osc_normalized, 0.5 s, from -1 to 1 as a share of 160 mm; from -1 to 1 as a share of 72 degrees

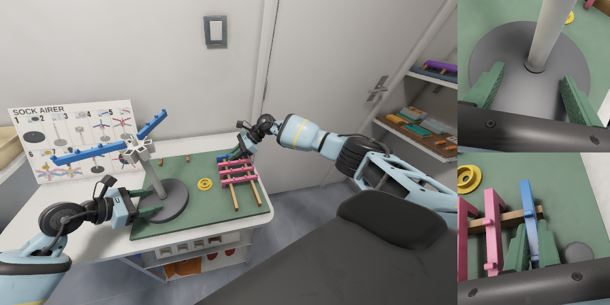R 613 -256 51, 17 70 -70, 97 -24 0, 11. L 529 78 60, 24 -78 -58, -96 -29 0, 70. Base. Head -26 43. Camera 176 -36 526, 66 -32 -68, -43 -90 0

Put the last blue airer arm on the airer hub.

[-0.048, 0.098, 0.417, 0.000, 0.000, -0.040, 0.99, 0.000, 0.000, 0.000, 0.000, 0.000, 0.000, -0.27, 0.000, 0.000, 0.000, 0.000, 0.000]
